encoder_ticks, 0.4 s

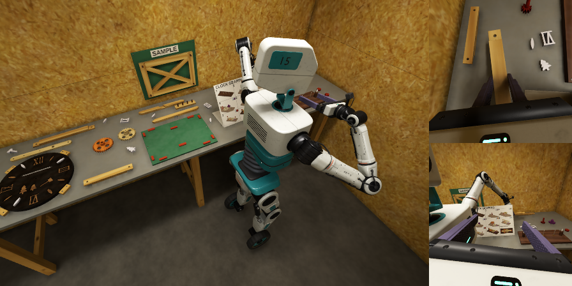R joints 55 41 -21 139 -70 57 10, 271 14 387, -4 99 -16, 98 0 -21, 128. L joints -17 134 -46 85 7 31 -55, 393 679 102, 41 9 -91, 21 -98 0, 39. Torso joints 382. Base. Camera -576 -633 1063, 28 63 -73, 90 -43 -3
2674,2512,1805,3628,1251,2697,2159,128,1852,3570,1525,3020,2123,2405,1420,39,382,0,0,2048

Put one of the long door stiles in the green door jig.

2674,2513,1806,3631,1251,2697,2162,128,1857,3571,1522,3023,2123,2404,1419,0,382,-36,0,2048
